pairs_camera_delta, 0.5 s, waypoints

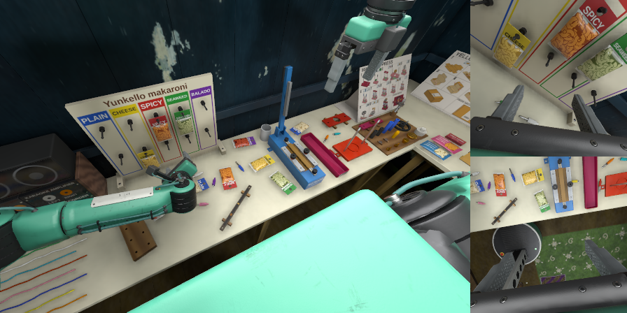R 264 -176 440, -1 63 77, 90 -34 28, 110. L -210 23 697, -33 -40 85, 71 -70 -5, 75. Base. Camera 747, 1 -63 -78

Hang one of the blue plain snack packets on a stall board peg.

R: position x=-1 y=+0 z=+0 rotation rx=+0.0 ry=+0.0 rz=-0.1 | L: position x=-1 y=+0 z=+0 rotation rx=+0.0 ry=+0.0 rz=+0.0 | base forward=+0 left=-24 turn_left=+0.0
